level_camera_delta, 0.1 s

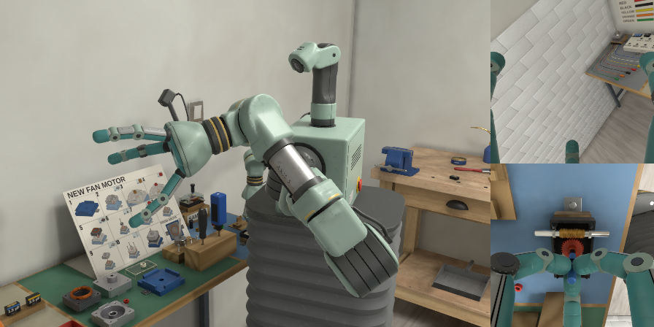R 35 721 1697, -1 100 0, 38 1 -92, 3, tips 0 -10 132, 8 5 132, -8 5 132. L -198 228 731, -91 29 -29, -30 0 95, 142, tips 0 82 147, 71 -41 147, -71 -41 147. Base. Camera 793, 0 28 96, 100 0 0

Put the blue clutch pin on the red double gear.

R500508500500500501497t500504497i493496495m506496496 L500500500t500500500 B500500500
